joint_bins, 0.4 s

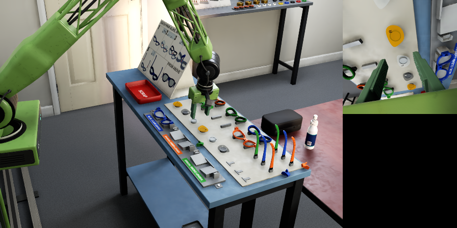R joints 0 44 109 23 31 60, 813 43 914, -3 20 -98, -99 -17 0, 55. Torso joints 699. Base. Camera 342 -1297 1705, 22 85 -49, 97 -25 1

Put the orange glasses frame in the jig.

143 140 91 113 154 131 134 128 128 128 128
